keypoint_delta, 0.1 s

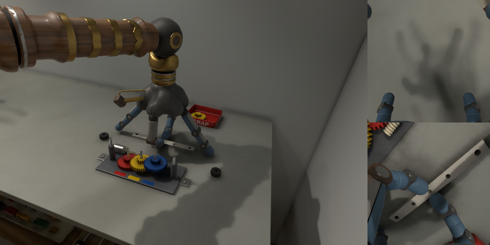R -39 369 521, 0 100 0, 33 0 94, 11, tips 0 -15 163, 142 0 162, 0 16 163, -138 0 165. L -696 240 645, 63 69 -37, -20 -31 -93, 195, tips 0 110 179, 110 0 179, 0 -110 179, -110 0 179. Base. Camera 374, 3 50 87, 100 -6 0

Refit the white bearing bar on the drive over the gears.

R500481499504499511497499490t500504498i500500500m500494496r497500497 L500500500 B500500500
